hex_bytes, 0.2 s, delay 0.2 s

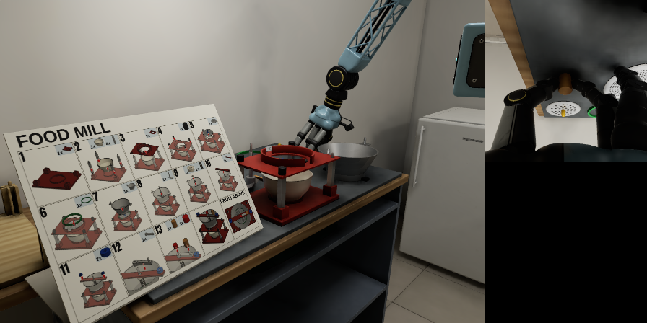R 265 351 1295, -25 95 19, -70 -4 -72, 20, tips 0 -25 175, 30 94 176, 0 19 178, -30 95 176. Base. Camera 393, 0 29 96, 100 0 0

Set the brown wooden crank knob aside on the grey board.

800800800800800800CF88007F2800800800800800813801800800800800800800
